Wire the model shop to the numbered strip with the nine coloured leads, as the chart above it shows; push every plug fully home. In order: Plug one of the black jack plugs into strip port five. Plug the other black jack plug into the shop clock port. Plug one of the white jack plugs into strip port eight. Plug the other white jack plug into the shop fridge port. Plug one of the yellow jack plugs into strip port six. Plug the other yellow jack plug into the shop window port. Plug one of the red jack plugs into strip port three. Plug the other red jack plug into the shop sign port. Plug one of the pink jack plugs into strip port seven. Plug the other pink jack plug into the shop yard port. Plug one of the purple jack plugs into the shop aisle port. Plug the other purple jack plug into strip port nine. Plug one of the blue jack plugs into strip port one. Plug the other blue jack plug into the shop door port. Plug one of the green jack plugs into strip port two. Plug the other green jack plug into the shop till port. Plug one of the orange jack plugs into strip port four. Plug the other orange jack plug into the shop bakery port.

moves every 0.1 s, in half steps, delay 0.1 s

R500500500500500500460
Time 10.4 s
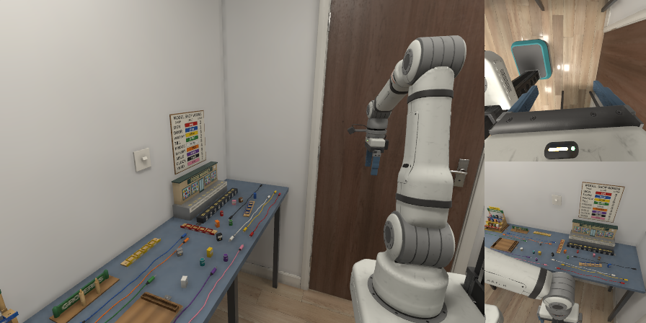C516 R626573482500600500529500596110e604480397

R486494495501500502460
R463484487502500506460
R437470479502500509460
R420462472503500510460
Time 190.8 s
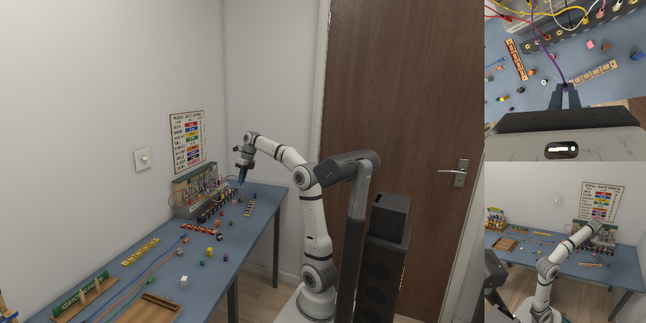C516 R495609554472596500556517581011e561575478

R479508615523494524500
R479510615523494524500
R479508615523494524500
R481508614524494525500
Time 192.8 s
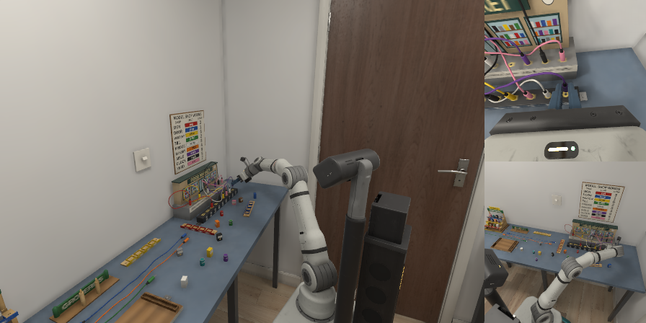C516 R484635613429563531539500592011e556587508

hold
R499506497
R501514498
R500518500
R500520500
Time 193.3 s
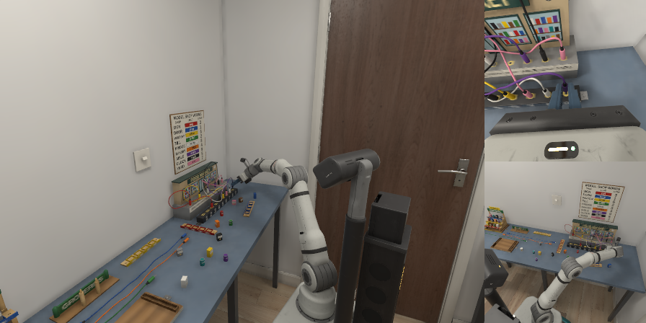C516 R484638613429563531539500592011e556587508

R500522500
R500528500498500496500
R499532502
R499530502499500494500
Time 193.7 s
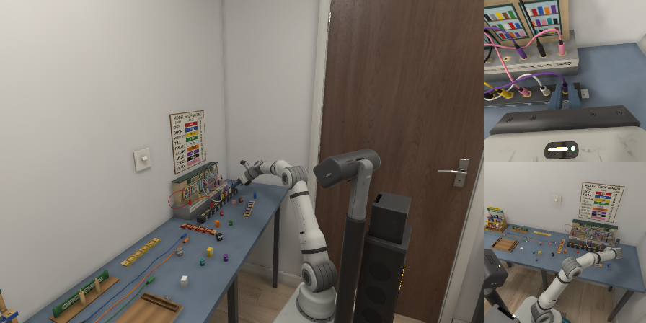C516 R483641613429563531539500592011e556588508

R499528502
R499518502498500496500
R499510502498500499500
R500500500
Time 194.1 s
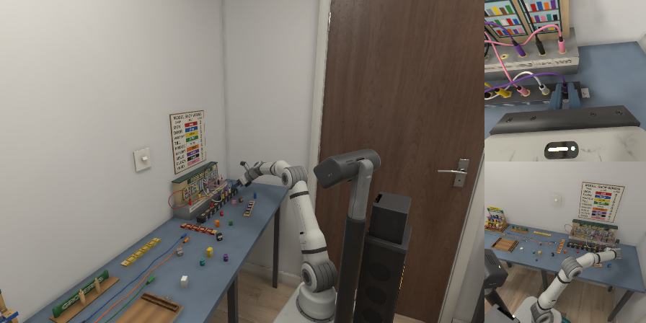C516 R484642613429563531539499592011e556588508

R500498500498500499500
hold
hold
R500498500500500500511
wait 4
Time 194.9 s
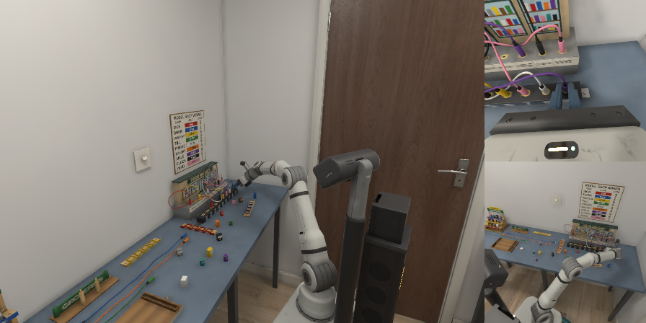C516 R483642613429563530539500592011e556588508

hold
hold
hold
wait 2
R512490496
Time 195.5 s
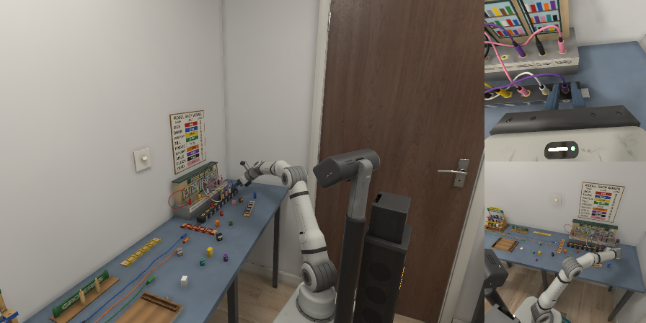C516 R483642613429563530539500592022e556588508

R525478490
R539464484501498498500
R543458480504494493500
R550448475506490487500
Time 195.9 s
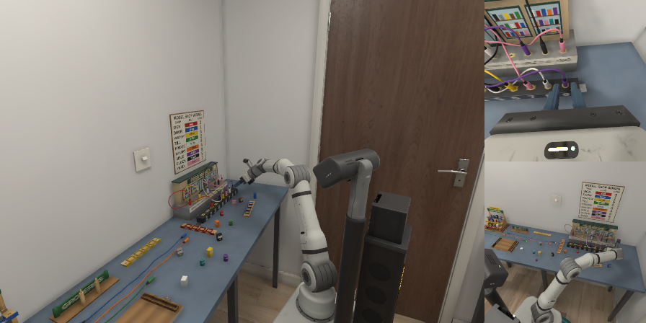C516 R491635610430564530538498593022e559585504

R547442468507486481500
R537446457509484475500
R522454443511482472500
R504466424512480470500
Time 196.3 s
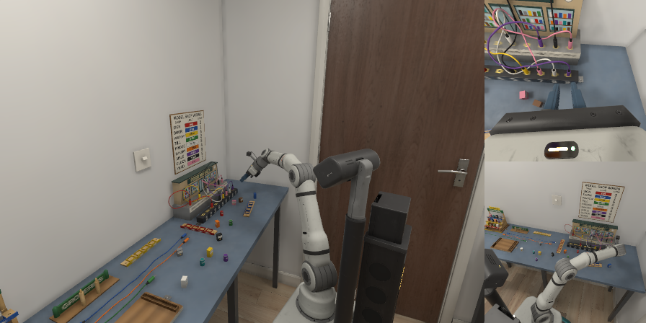C516 R498624601438574527525486596022e562580495

R490476413512478467500
R482482405512478467500
R479486403512478470500
R477486402512478470500
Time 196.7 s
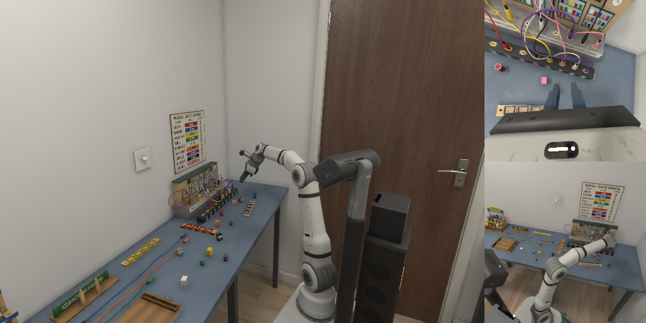C516 R495619581452584526505473596022e562576481

R473488404511480469500
R468492406511480469500
R461496409512478470500
R457500411512478470500
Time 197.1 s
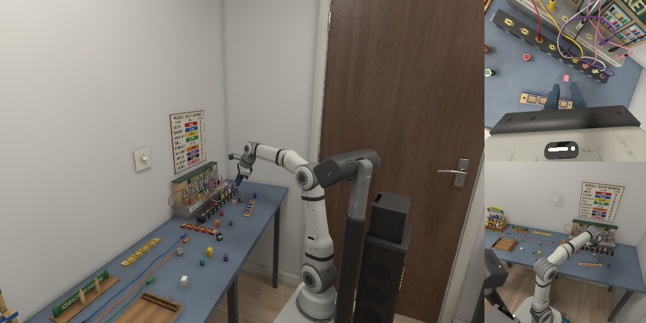C516 R488617561468591528483466592022e563573471

R452502412509480470500
R448502414509480470500
R448502414512478470500
R451504414512478470500
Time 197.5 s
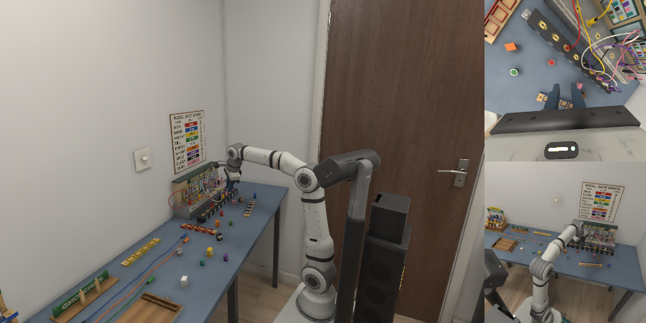C516 R477618542485593532460464585022e560573467

R450504415511480472500
R447506416511480472500
R448508419512478470500
R446514425509480470500
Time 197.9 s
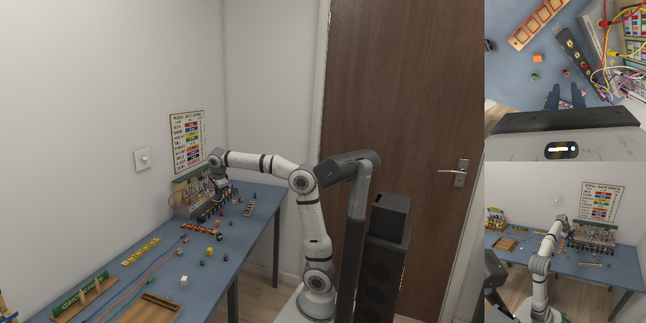C516 R466619524500592540440468574022e552575466

R443520433508482472500
R442526439510482473500
R442530442510480473500
R443534444510480473500
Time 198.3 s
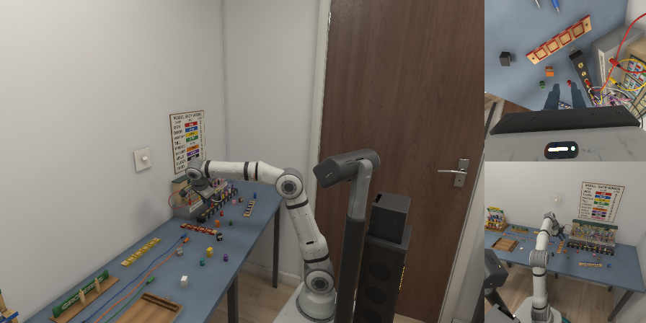C516 R455623512511588547427476564022e542578465

R442536446510482473500
R440534445511482476500
R441534448511482476500
R444532450509482475500
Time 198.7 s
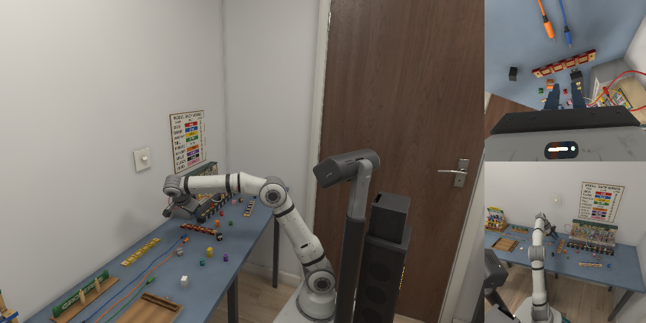C516 R441631498521580557414488549022e522587460

R448530452508484477500
R457524460507486481500
R467518469507490485500
R484510485
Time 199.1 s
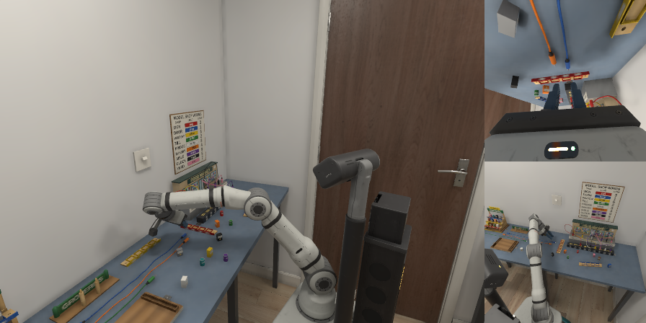C516 R432636490526573563409498540022e511594456

R494504494501498498500
hold
hold
hold
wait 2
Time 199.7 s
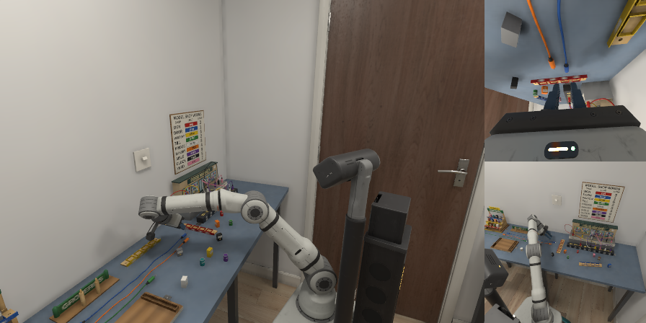C516 R431637489527572564408500539022e508596454

R502514508497500501504
R502530516493500503500
R501542520491500503500
R503546518490500505500
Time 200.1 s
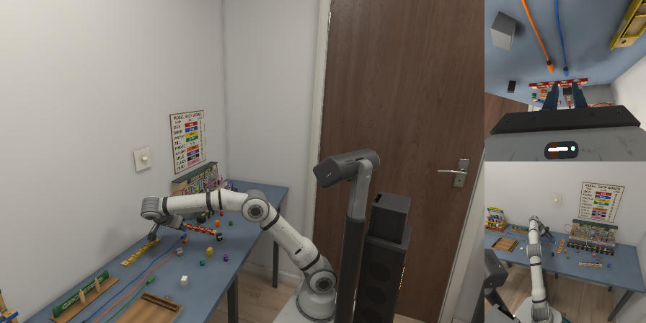C516 R431643492526575561408500539026e509596456

R501544513
R500536507496500502500
R499526502
R502516501
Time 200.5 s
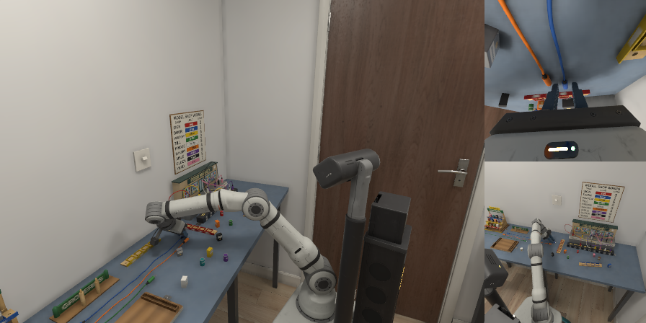C516 R431650494525577558408500539026e510595458

R501508498
hold
R500504500498500499475
hold
hold
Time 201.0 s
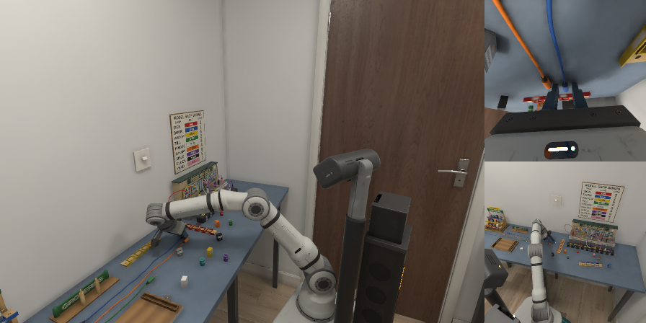C516 R431651494525578558408500539025e509595458

hold
hold
R497504501
hold
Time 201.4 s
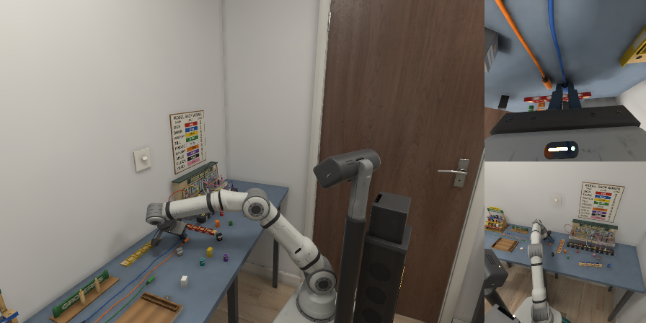C516 R431651494525578558408500539010e509595458

hold
R499490502501500503500
R499474502498504506500
R503452502495508511500
R503438502492512516500
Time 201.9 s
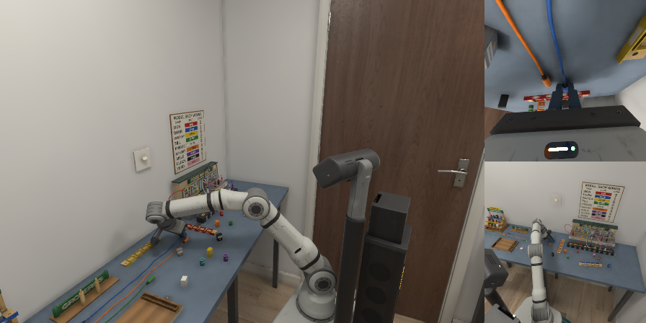C516 R431648494524579557409498541010e511594458

R505428503490518522500
R504424505490520527500
R506420506489520528500
R506420506489522528500
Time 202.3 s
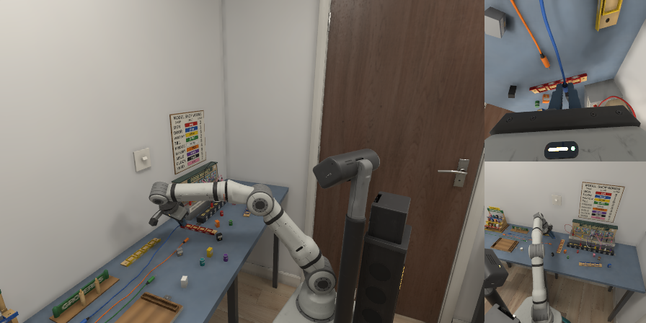C516 R432635494517585549415487551010e515591460

R506420506489522528500
R506420506489522528500
R506420506488522530500
R506422506486522529500
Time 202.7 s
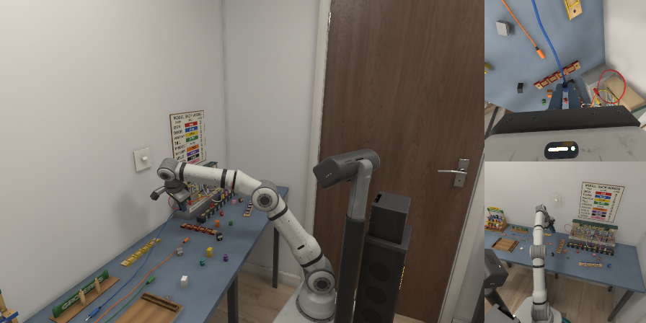C516 R433615496504592539431474568010e520588463

R506420506487522527500
R505420508489522528500
R503424509489522528500
R506430516489522528500
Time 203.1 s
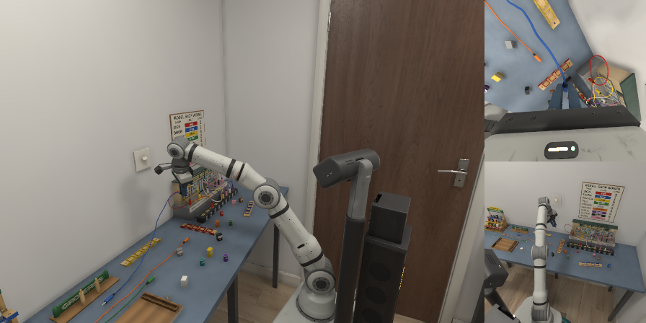C516 R434598497489595531450468580010e521588466

R512448526489522528500
R519466536489522528500
R527488546488522530500
R533508552488522530500
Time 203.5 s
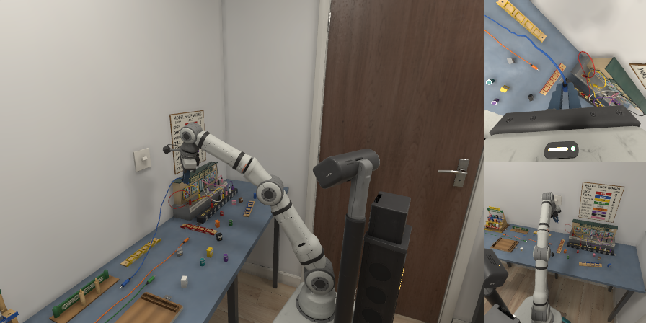C516 R437588504474593526471467590010e531582469

R539524554489522528500
R540536552489522528500
R536546552489522528500
R530550550489522528500
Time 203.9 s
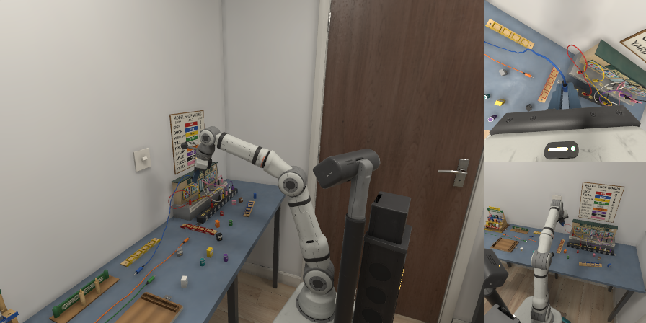C516 R445594515458588523493471596010e552575467

R524556548489522528500
R520558546489522528500
R515560543489522528500
R511562538489522528500
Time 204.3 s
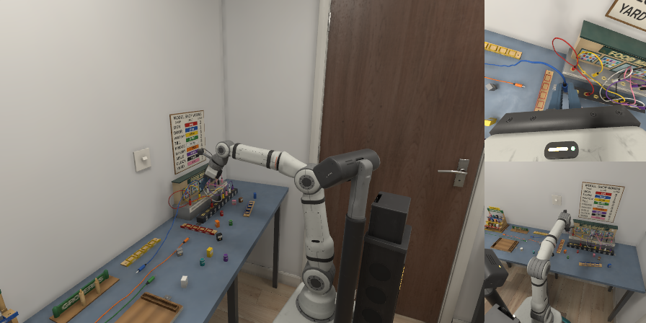C516 R450605524445580524512479597010e562573464

R505564529489520528500
R499564521490520527500
R494566513490518522500
R491564506493514519500
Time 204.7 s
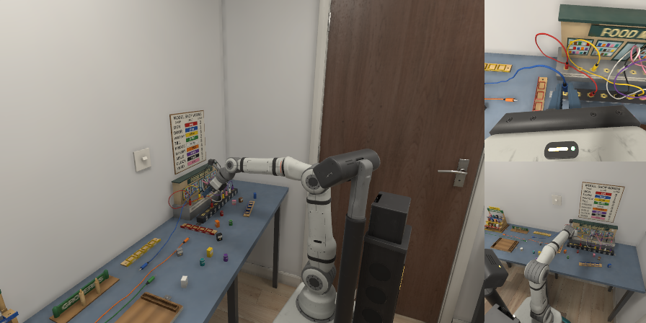C516 R451621531433568528532493594010e567572462

R492558505496510514500
R494550501496508509500
R497538501
R498528499
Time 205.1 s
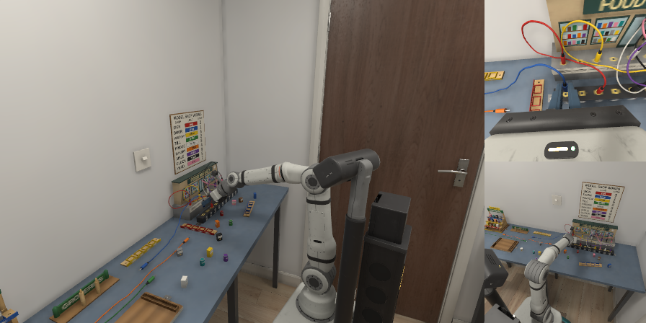C516 R449632532429563531539500592010e566572463

R500516500
hold
hold
hold
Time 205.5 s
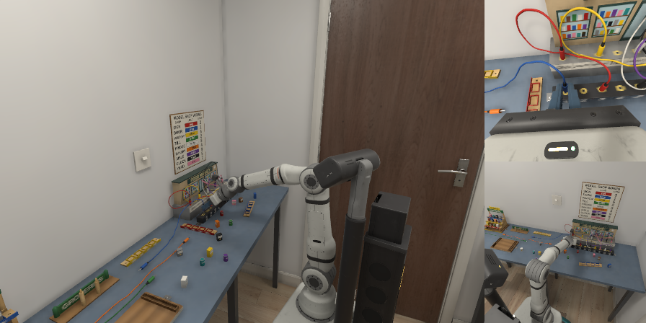C516 R449635532429563531539500592010e565572463

hold
R498504499
R497512501
R497516501
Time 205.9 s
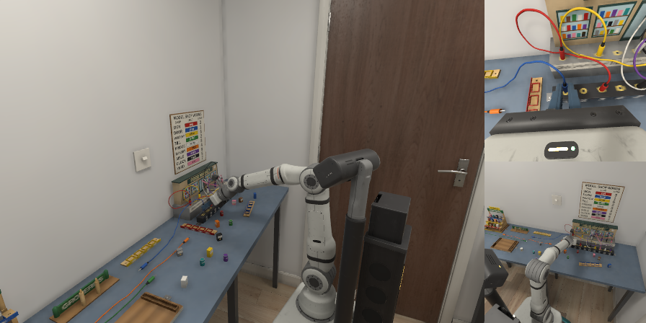C516 R449636532429563531539500592010e565572463

R498518499
R498516499
R500516500
hold
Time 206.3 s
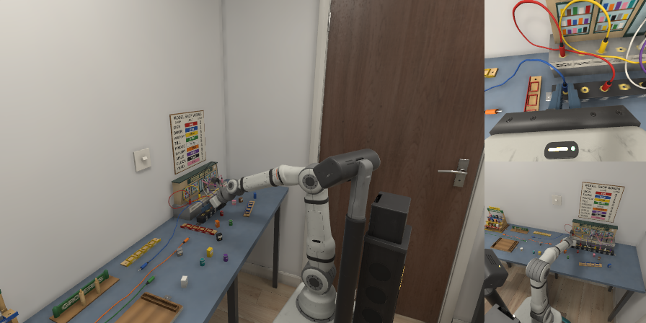C516 R449639532428563531539500592010e564573464

hold
hold
hold
R499510502499500497500
R499518502
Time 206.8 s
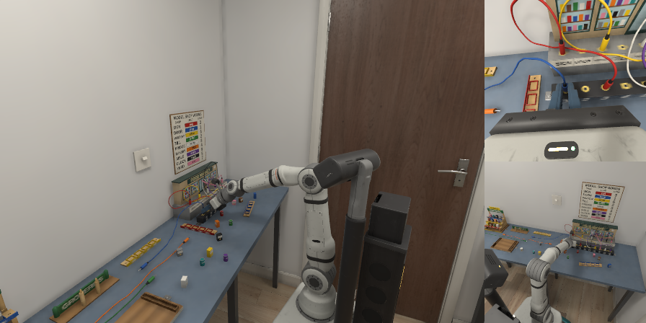C516 R449640532428563530539500592010e564573464

R499526502498500496500
R499530502
R499528502497500493500
R502518501
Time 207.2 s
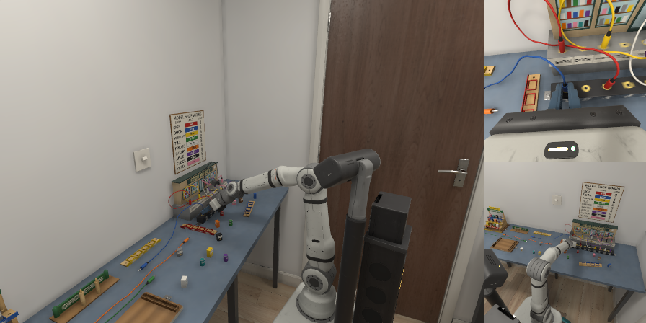C516 R448642532428563531539500592010e563573465

R502510501498500496500
R503502499500500500500
R503500499
hold
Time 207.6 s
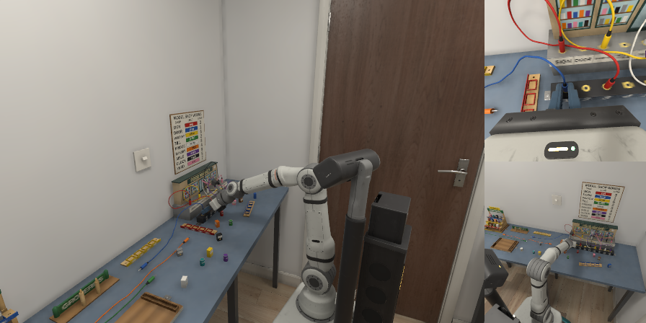C516 R448642532428563531539500592010e563573464

hold
R502500501498500499512
hold
hold
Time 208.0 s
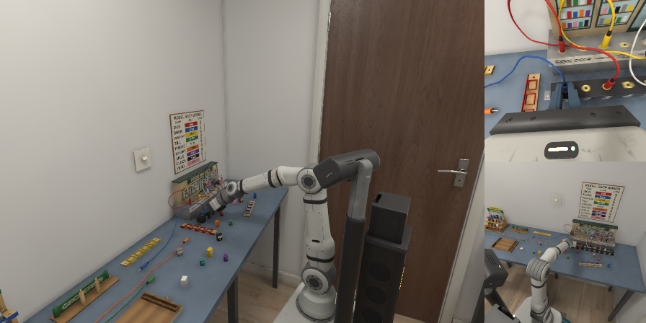C516 R449642532429563530539500592020e563573465

hold
hold
hold
R513488494
R525478490
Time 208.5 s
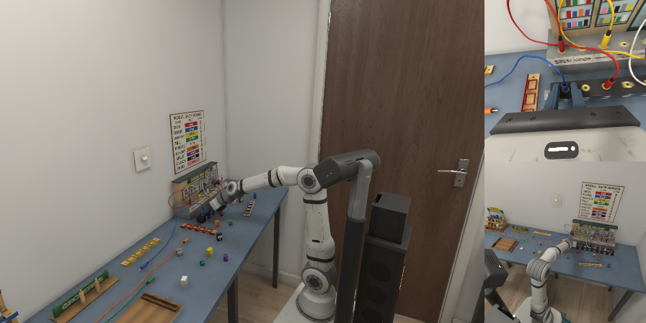C516 R450641532429563530539500592022e564573464

R536466485498502499500
R540464483493504496504
R545454481485508493500
R545452481480514490500
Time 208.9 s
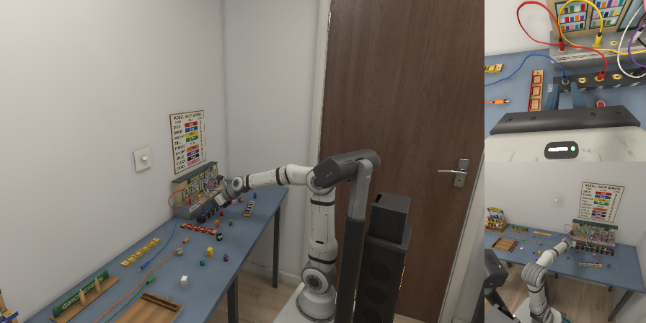C516 R458633528431566529542504591026e572572458

R536456478475518487500
R525462473473520487500
R506474466471520486500
R489486457469520485500
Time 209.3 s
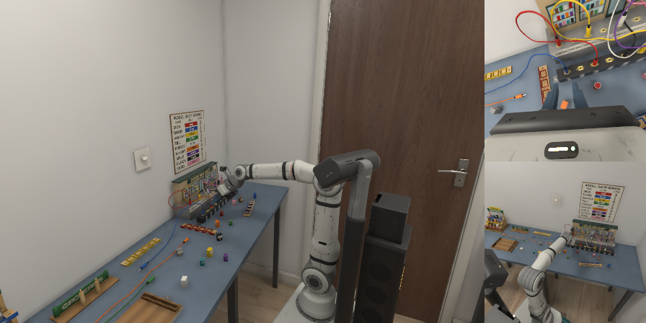C516 R463624522441577524555516582026e575572456

R474500452469520485500
R462508447469518485500
R457512444469518485500
R456512443469520485500
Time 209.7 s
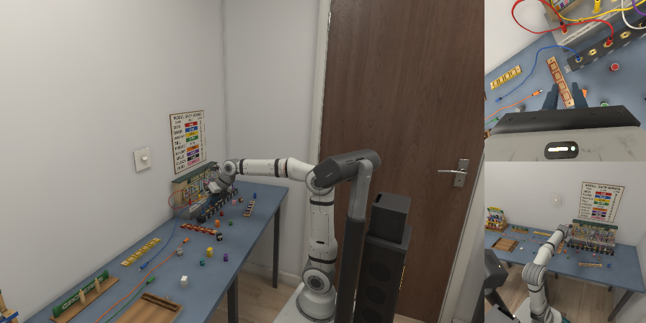C516 R456626511454588513569526568026e566572461

R459512442471520486500
R459512442470520488500
R457510444468520487500
R457510444469518485500
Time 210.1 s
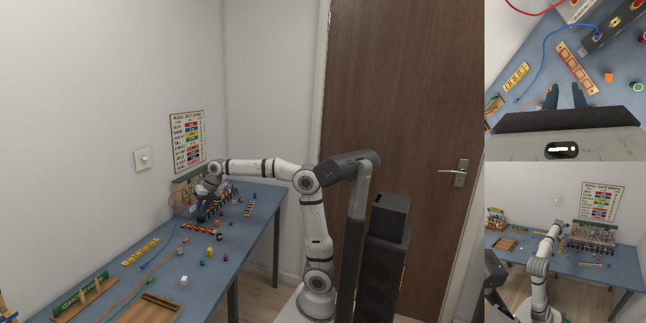C516 R447628499464593499581532549026e555574465

R456512443471518486500
R459510442470520488500
R459510442470520488500
R457510444468518487500
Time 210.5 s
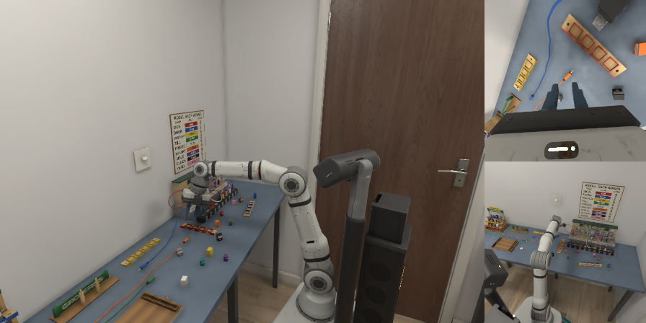C516 R438630487473595483590531529026e543577467

R456510443469518485500
R457512444471520486500
R459512442471520486500
R457510444468520487500
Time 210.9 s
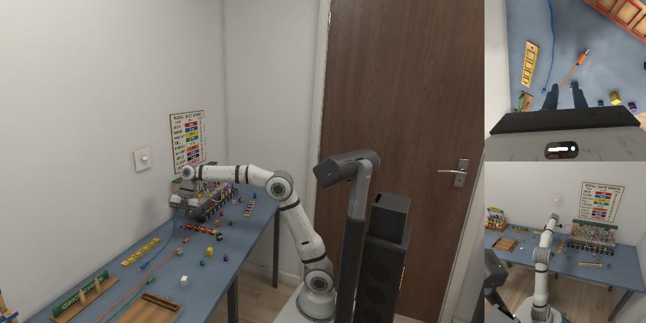C516 R428633474479592466596526509026e531582469

R457510444468520487500
R459510442470520488500
R459508442471520486500
R456508446471520486500
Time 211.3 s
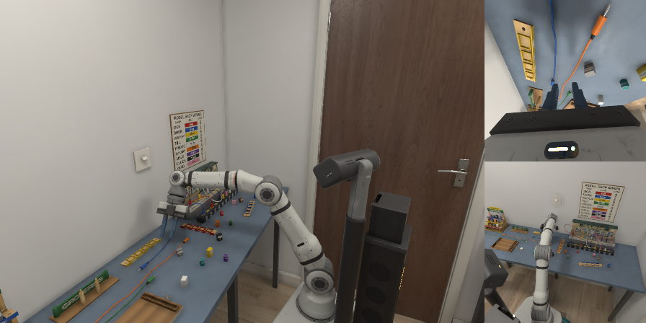C516 R419635462482584449598515489026e521588470

R458508447470518488500
R461508449472516489500
R469506459478514490500
R476506470484512492500
